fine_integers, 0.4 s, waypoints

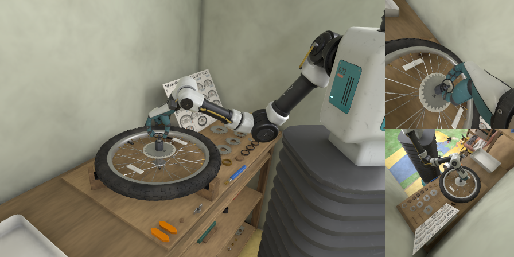R 522 -368 970, 0 0 -100, 94 -34 0, 35, tips 15 22 124, 24 72 125, 6 72 125, -10 42 56, -22 42 51. Base. Camera 484 584 1477, -9 -89 -45, -100 8 4
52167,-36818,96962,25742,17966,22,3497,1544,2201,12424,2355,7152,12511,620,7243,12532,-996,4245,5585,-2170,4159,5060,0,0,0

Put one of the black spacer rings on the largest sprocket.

52078,-36905,95721,25690,17930,92,2010,1544,4001,11924,2215,6270,12310,613,6255,12203,-996,4345,5585,-2130,4160,5056,-1,-1,1
